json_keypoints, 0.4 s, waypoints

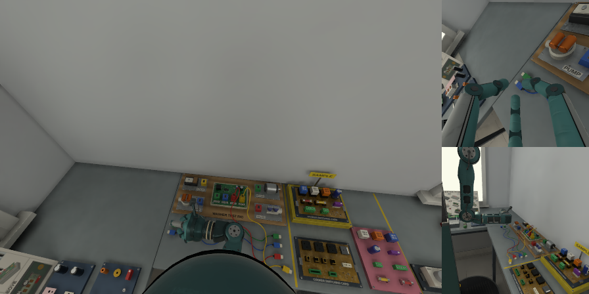R 367 159 103, 32 69 -65, 5 -70 -71, 28, tips 0 -23 153, 19 11 153, -19 11 152. Base. Camera 109 -1 845, 67 -2 -74, -2 -100 0
{"arm": {"points": [328.5, 75.9, 180.8, 366.1, 175.4, 120.1, 368.7, 141.8, 85.8], "thumb": [0.0, -22.7, 152.7], "index": [19.3, 11.1, 152.7], "middle": [-19.1, 11.0, 152.5]}, "base": [0.0, 0.0, 0.000]}

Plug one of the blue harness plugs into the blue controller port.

{"arm": {"points": [322.6, 73.1, 111.5, 360.4, 180.2, 66.2, 352.4, 155.6, 26.2], "index": [19.3, 11.4, 152.9], "middle": [-19.0, 11.1, 152.5]}}
